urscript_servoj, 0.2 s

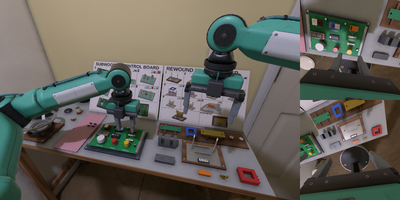R joints 117 17 -87 95 116 -98 80, 501 8 245, 0 0 -100, 0 -100 0, 110. L joints 89 59 -71 120 99 -106 72, 480 279 118, 0 -1 -100, 18 -98 1, 45. Torso joints 462. Base. Camera 138 36 478, 80 33 -50, 38 -92 0
servoj([2.0355, 0.3010, -1.5270, 1.6558, 2.0306, -1.7070, 1.3973]) # right
rq_move(0) # right
servoj([1.5497, 1.0286, -1.2363, 2.0920, 1.7223, -1.8436, 1.2597]) # left
rq_move(151) # left
set_torso([0.462])
set_base([0.000, 0.000, 0.0000])

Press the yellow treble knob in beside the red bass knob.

servoj([2.0350, 0.3005, -1.5261, 1.6552, 2.0303, -1.7079, 1.3976]) # right
servoj([1.6901, 1.0040, -1.3250, 2.0114, 1.7831, -1.8500, 1.2228]) # left
set_base([0.000, 0.000, -0.0001])
